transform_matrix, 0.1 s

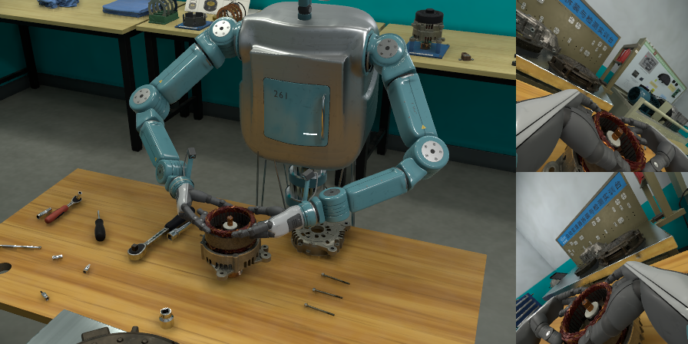R 573 -48 156, 6 98 -20, 100 -6 -1, 70, tips 10 -11 122, 12 102 124, 6 45 69. L 574 23 156, 7 -98 -20, -100 -7 -1, 68, tips 17 12 123, 15 -98 125, 6 -44 74. Base. Camera 1671 512 958, -81 -33 -48, -38 93 -1
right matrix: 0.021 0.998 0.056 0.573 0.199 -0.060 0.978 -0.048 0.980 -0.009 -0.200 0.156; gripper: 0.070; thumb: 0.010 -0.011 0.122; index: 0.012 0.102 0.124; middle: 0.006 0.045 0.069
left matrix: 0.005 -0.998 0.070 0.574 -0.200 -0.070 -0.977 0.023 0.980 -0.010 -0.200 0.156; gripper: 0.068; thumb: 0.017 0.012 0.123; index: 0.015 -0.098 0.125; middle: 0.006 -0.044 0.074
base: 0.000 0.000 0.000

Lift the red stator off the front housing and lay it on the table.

right matrix: 0.006 0.999 0.039 0.567 0.175 -0.040 0.984 -0.024 0.985 0.001 -0.175 0.163; gripper: 0.055; thumb: 0.015 0.003 0.125; index: 0.015 0.090 0.127; middle: 0.006 0.044 0.071
left matrix: 0.005 -0.999 0.048 0.567 -0.174 -0.048 -0.984 0.001 0.985 -0.003 -0.174 0.164; gripper: 0.053; thumb: 0.031 -0.015 0.126; index: 0.020 -0.061 0.124; middle: 0.005 -0.044 0.077
